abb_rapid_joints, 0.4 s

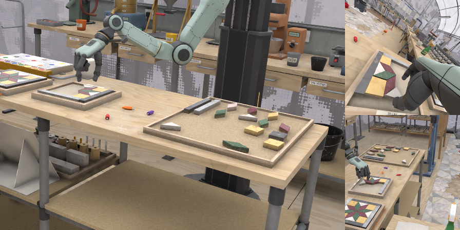R joints 26 24 94 18 -79 -23, 693 -210 74, 10 1 -99, 99 -1 10, 39, tips 20 16 149, 20 95 150, 8 53 90, -13 49 80. Torso joints 664. Base. Camera 1836 1289 535, -71 -63 -31, -68 73 8
MoveAbsJ [26.2,24.2,93.5,18.0,-78.6,-22.7], vmax, fine, tool0;
g_MoveTo 38.8;
Set_thumb [19.5,16.1,148.7];
Set_index [19.7,95.5,150.1];
Set_middle [7.6,52.6,89.6];
Set_ring [-13.4,48.7,79.9];
Set_torso [664.2];
Set_base [0.0,0.0,0.0];

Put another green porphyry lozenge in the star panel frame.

MoveAbsJ [21.2,27.2,92.4,1.2,-87.1,-1.7], vmax, fine, tool0;
g_MoveTo 39.1;
Set_thumb [19.6,15.8,148.7];
Set_index [19.6,95.3,150.1];
Set_middle [7.4,52.7,89.5];
Set_ring [-13.4,48.8,79.9];
